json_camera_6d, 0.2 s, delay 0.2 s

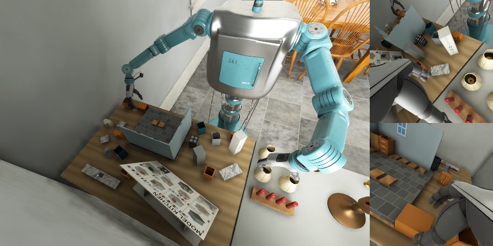R -325 -142 1145, 37 63 69, -39 77 -50, 69, tips 15 5 124, 24 89 125, 6 89 126. L 357 185 629, 35 68 65, 75 21 -62, 96, tips 15 12 123, 21 -106 124, 4 -106 125. Base. Camera 917, -6 -56 -82
{"right": {"position": [-0.325, -0.142, 1.145], "rotation": [0.843, 0.085, -0.531, -0.391, 0.774, -0.497], "gripper": 0.069, "thumb": [0.015, 0.005, 0.124], "index": [0.024, 0.089, 0.125], "middle": [0.006, 0.089, 0.126]}, "left": {"position": [0.357, 0.185, 0.629], "rotation": [0.556, -0.706, 0.438, 0.755, 0.209, -0.622], "gripper": 0.096, "thumb": [0.015, 0.012, 0.123], "index": [0.021, -0.106, 0.124], "middle": [0.004, -0.106, 0.125]}, "base": [0.000, 0.000, 0.000]}

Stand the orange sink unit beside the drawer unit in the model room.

{"right": {"position": [-0.325, -0.140, 1.149], "rotation": [0.849, 0.084, -0.522, -0.382, 0.780, -0.496], "gripper": 0.067, "thumb": [0.015, 0.007, 0.124], "index": [0.024, 0.087, 0.125], "middle": [0.006, 0.087, 0.125]}, "left": {"position": [0.358, 0.184, 0.630], "rotation": [0.556, -0.706, 0.438, 0.755, 0.209, -0.621], "gripper": 0.096, "thumb": [0.015, 0.012, 0.123], "index": [0.021, -0.106, 0.124], "middle": [0.004, -0.106, 0.125]}, "base": [0.000, 0.000, 0.000]}
